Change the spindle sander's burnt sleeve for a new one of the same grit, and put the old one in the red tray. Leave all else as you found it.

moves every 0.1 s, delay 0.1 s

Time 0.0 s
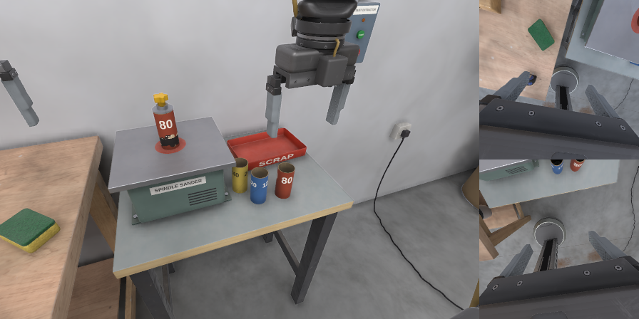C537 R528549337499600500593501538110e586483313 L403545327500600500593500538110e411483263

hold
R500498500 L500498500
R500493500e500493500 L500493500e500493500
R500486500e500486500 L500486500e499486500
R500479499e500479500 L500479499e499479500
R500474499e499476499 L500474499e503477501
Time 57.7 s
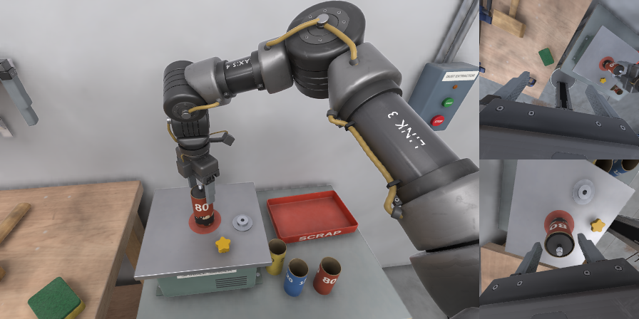C537 R476612357501600500568499426070e532519339 L403544327500600500593500538110e412483263

R500515499
hold
hold
hold
R501500500500500500496
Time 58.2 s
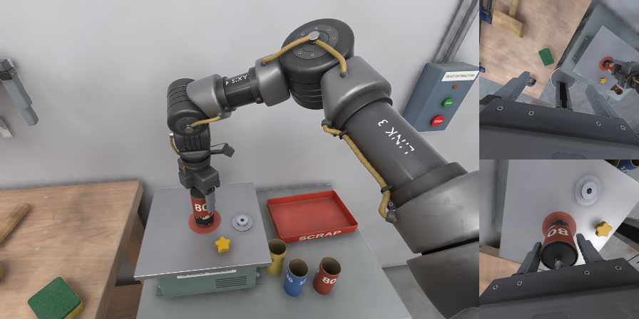C537 R476618357500600500568500426066e531524341 L403544327500600500593500538110e412483263

hold
R500500500500500500496
hold
R499499500500500500496
R500500500
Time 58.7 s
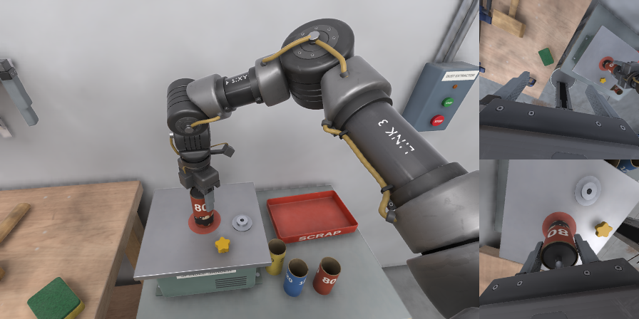C537 R476618357500600500568500426055e531524341 L403544327500600500593500538110e412483263

R500500500500500500496
hold
R500500500500500500496
R500500500500500500505
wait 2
R500495500
R500489500
R500479500
R500470500
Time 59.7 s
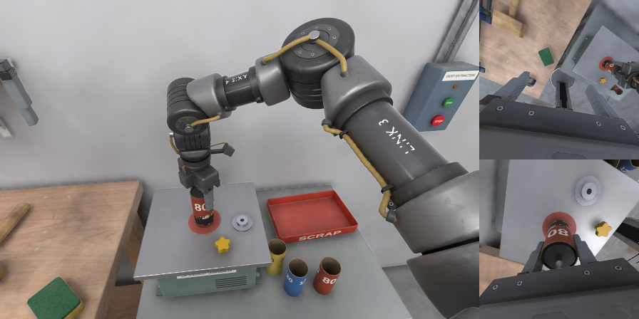C537 R476617357500600500568500426053e531524341 L403544327500600500593500538110e412483263

R500461499
R500454499
R500447500
R500446500
R500448499
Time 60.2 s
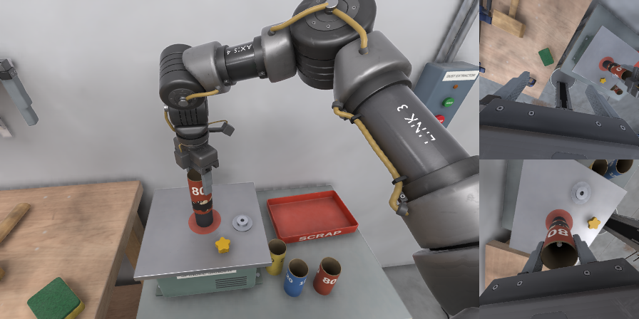C537 R476601357500600500568500426053e532513336 L403544327500600500593500538110e412483263

R500451499
R500459499
R501470499
R501491499
R500500500
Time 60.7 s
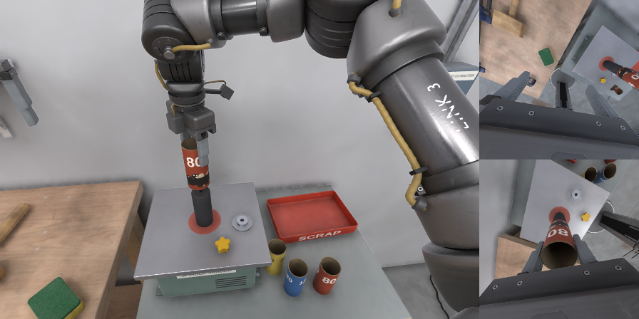C537 R475579357500600501568500426053e532502330 L403544327500600500593500538110e411483263

hold
hold
hold
R505492501500502500500e503491495
R511486504500505500500e508485492
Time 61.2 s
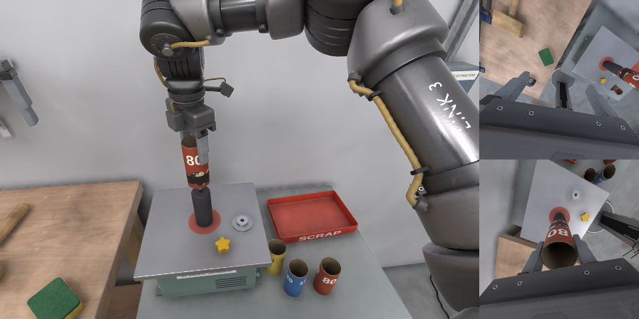C537 R476579357500600500568500426053e532501329 L403544327500600500593500538110e412483263

R524488509500507500500e520487497
R537499514500508500500e531496506
R547510519500509500500
R551519521500509500500
R550524520499509500500
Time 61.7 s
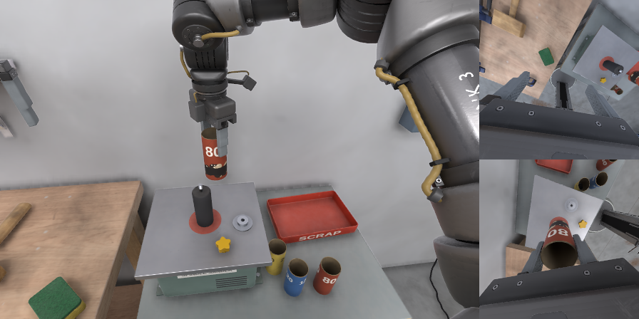C537 R489577363500600500559500419053e543498331 L403545327500600500593500538110e412483263

R549527519500508500500
R546529518500508500500
R545530517500508500500
R545531517500507500500
R545533518500507500500
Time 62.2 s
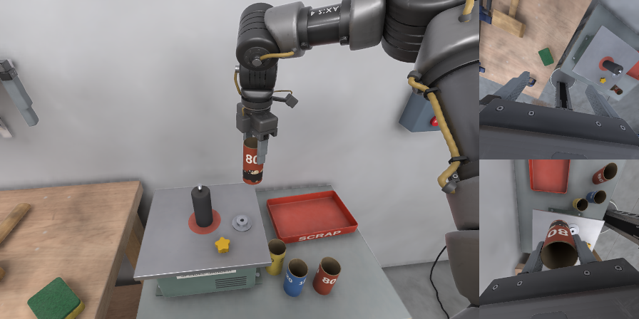C537 R513591372500600500546500411053e563506337 L403544327500600500593500538110e411483263

R545535518500507500500
R544536518500507500500
R542536516501507499500e528528507
R540536516501507499500e526531507
R539538515500506500500e526535506
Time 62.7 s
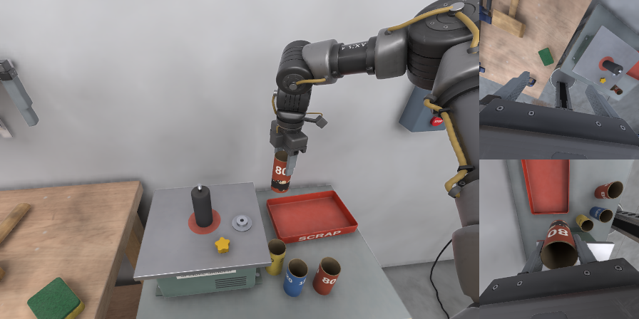C537 R534608381500600500536500407053e578518341 L403544327500600500593500538110e411483263

R539540516500506500500e524533504
R538541515500507500500e520535504
R538542515501507500500e519536503
R535544513501507500500e516536502
R532546512501506500500e512539502
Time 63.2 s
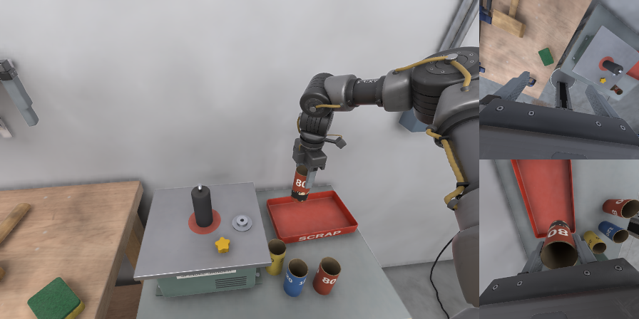C537 R553628388500600499525500403053e589536344 L403544327500600500593500538110e411483263

R526550511500506500500
R521552509500506500500
R513552505500505500500
R505548502
R500537500
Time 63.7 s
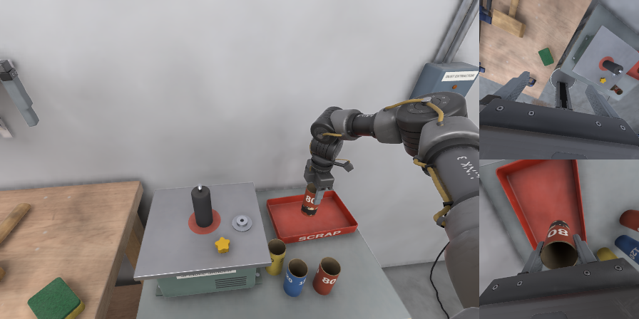C537 R566653393500600499514499401053e590554345 L403545327500600500593500538110e411483263

R499527499501500500500
R499517499
R500512500
R500507500
hold
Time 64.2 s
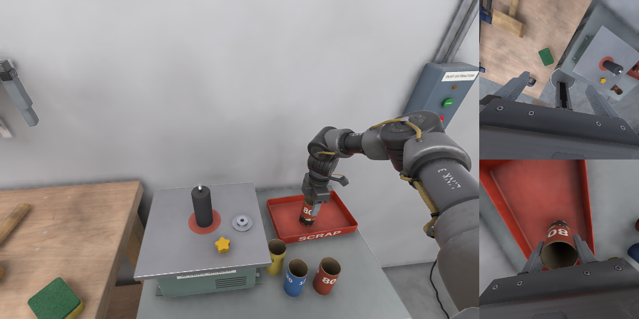C537 R566667393500600500514500401053e587563346 L403545327500600500593500538110e411483263

hold
hold
R500502500
R500503500
hold
hold
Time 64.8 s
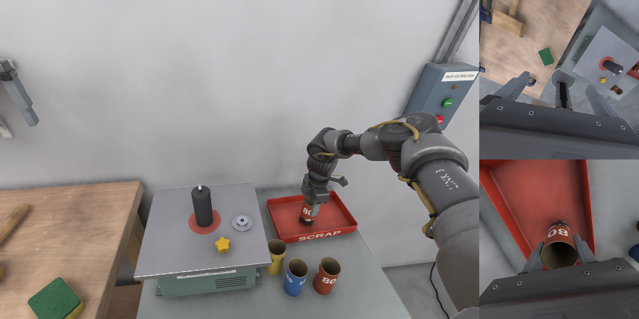C537 R566667394500600500514500401053e587563346 L403545327500600500593500538110e411483263

hold
R500503500500500500518
hold
hold
hold
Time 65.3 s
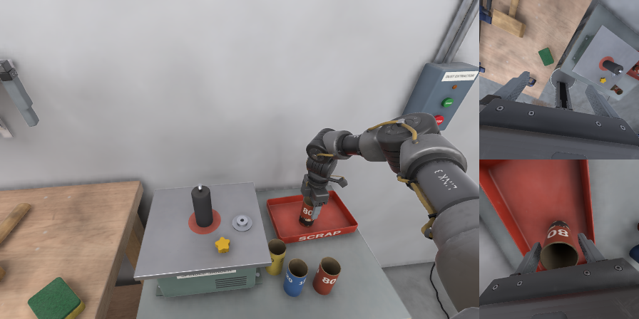C537 R566668393501600500514500401071e586563346 L403545327500600500593500538110e411483263

R500497499
R500487499
R500476499
R500470500
R500469498
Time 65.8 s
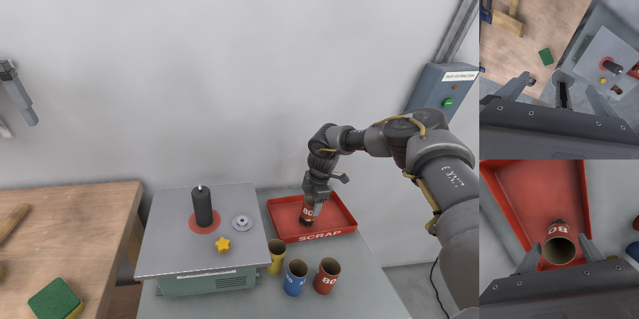C537 R566662393500600500514500401071e588561346 L403545327500600500593500538110e411483263

R500474489
R499480476
R499486460
R499489448
R500492442
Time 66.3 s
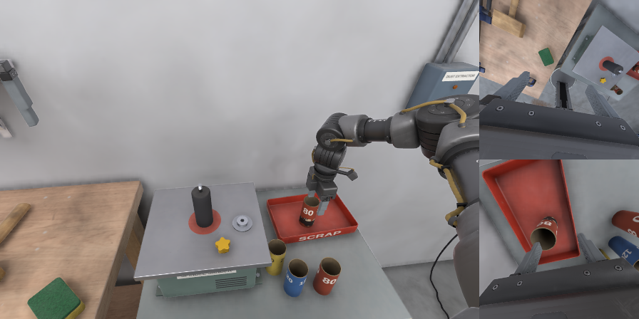C537 R566651382501600500514500401071e598552342 L403545327500600500593500538110e411483263

R499495441
R498497441e526497484
R498499440e523499485
R498500440e519502487
R499501442e516503489
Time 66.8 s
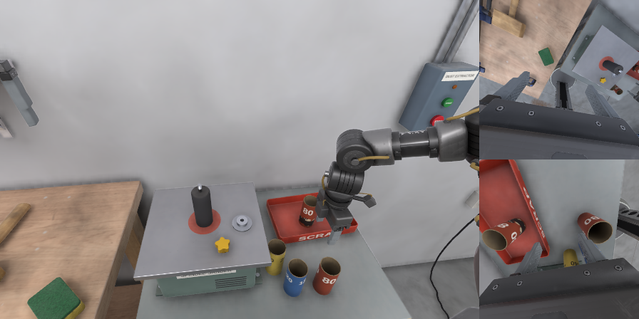C537 R565649356500600501514501401071e613550334 L403544327500600500593500538110e411483263

R499503450e510503493
R499505461
R499507476
R499507490
R500506498
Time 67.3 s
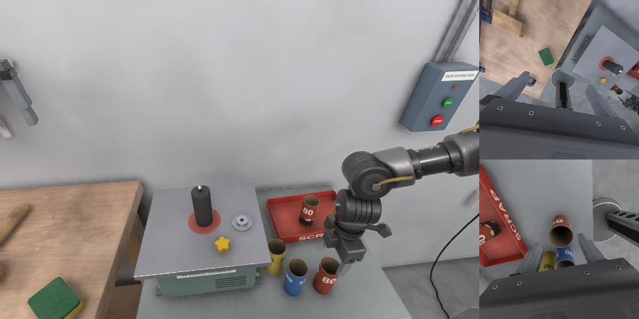C537 R565651334500600500514500401071e617552331 L403544327500600500593500538110e411483263

hold
hold
hold
hold
hold
